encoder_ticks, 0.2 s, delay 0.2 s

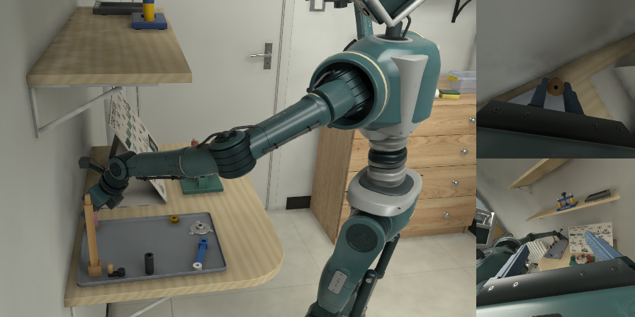R joints 47 48 20 110 -55 88 -7, 355 -270 572, 27 96 -7, 95 -28 -12, 110. L joints 49 62 -64 61 -104 35 6, 582 552 60, 60 8 -80, 13 -99 0, 30. Torso joints 498. Base. Camera -305 1224 729, 49 -76 -43, -83 -56 4
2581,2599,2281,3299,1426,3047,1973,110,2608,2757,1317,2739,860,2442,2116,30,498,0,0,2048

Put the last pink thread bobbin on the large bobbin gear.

2581,2599,2280,3299,1426,3047,1973,110,2606,2863,1326,2969,869,2489,2111,0,498,0,0,2048
